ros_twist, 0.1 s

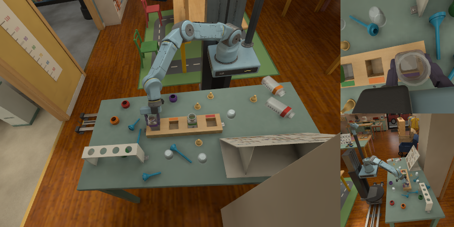R 643 -475 86, 61 1 -80, 0 -100 -1, 47. Base. Camera 1085 -319 806, -56 -10 -82, 1 99 -13

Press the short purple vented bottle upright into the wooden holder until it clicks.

twist: {linear: {x: 0.000, y: -0.004, z: -0.055}, angular: {x: 0.00, y: 0.00, z: 0.00}}
gripper: {position: 0.038}
cmd_vel: {linear: {x: 0.000, y: 0.000}, angular: {z: 0.00}}
